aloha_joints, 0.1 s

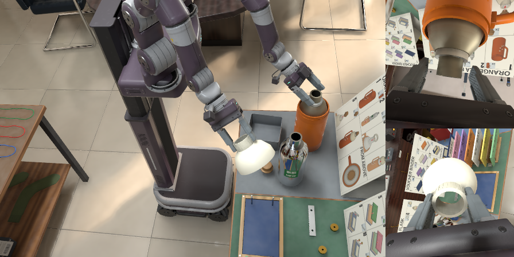R joints 39 -6 37 131 0 -29 -141, 354 -429 459, 57 -47 -68, -82 -33 -46, 55. L joints -27 54 23 82 0 -32 0, 591 -88 297, 70 -37 -61, 47 88 0, 75. Torso joints 917. Base. Camera 423 -1042 1344, -20 58 -79, 98 16 -13
[-0.479, 0.944, 0.404, 1.433, -0.008, -0.558, 0.001, 0.80, 0.685, -0.107, 0.644, 2.279, 0.004, -0.499, -2.466, 0.59, 0.917, 0.000, 0.000, 0.000]

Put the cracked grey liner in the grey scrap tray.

[-0.480, 0.952, 0.403, 1.425, -0.007, -0.559, 0.001, 0.80, 0.686, -0.108, 0.644, 2.280, 0.003, -0.501, -2.466, 0.43, 0.917, 0.000, 0.000, 0.000]
